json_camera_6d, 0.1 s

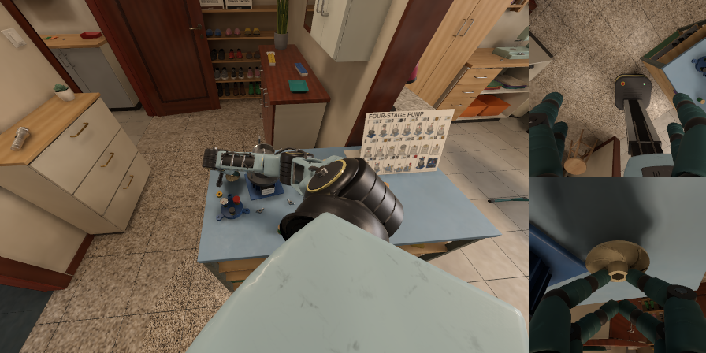R -151 -32 857, 15 12 98, -96 -20 18, 15, tips 18 -15 131, 19 16 131, -19 7 128, -19 -6 128. L -424 100 93, 0 64 76, 55 -64 54, 112, tips 19 66 131, 19 -66 131, -19 -66 131, -19 66 131. Base. Head -57 50. Camera 696, 0 -64 -77
{"right": {"position": [-0.151, -0.032, 0.857], "rotation": [-0.223, 0.971, -0.088, -0.963, -0.205, 0.177], "gripper": 0.015, "thumb": [0.018, -0.015, 0.131], "index": [0.019, 0.016, 0.131], "middle": [-0.019, 0.007, 0.128], "ring": [-0.019, -0.006, 0.128]}, "left": {"position": [-0.424, 0.100, 0.093], "rotation": [-0.835, -0.422, 0.353, 0.550, -0.638, 0.539], "gripper": 0.112, "thumb": [0.019, 0.066, 0.131], "index": [0.019, -0.066, 0.131], "middle": [-0.019, -0.066, 0.131], "ring": [-0.019, 0.066, 0.131]}, "base": [0.000, 0.000, 0.000], "head": [-0.988, 0.870]}

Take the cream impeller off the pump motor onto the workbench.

{"right": {"position": [-0.150, -0.014, 0.877], "rotation": [-0.220, 0.972, -0.083, -0.964, -0.204, 0.169], "gripper": 0.000, "thumb": [0.018, -0.007, 0.128], "index": [0.019, 0.002, 0.126], "middle": [-0.019, 0.004, 0.127], "ring": [-0.019, -0.002, 0.126]}, "left": {"position": [-0.423, 0.100, 0.093], "rotation": [-0.835, -0.421, 0.354, 0.550, -0.638, 0.539], "gripper": 0.112, "thumb": [0.019, 0.066, 0.131], "index": [0.019, -0.066, 0.131], "middle": [-0.019, -0.066, 0.131], "ring": [-0.019, 0.066, 0.131]}, "base": [0.000, 0.000, 0.000], "head": [-0.988, 0.870]}
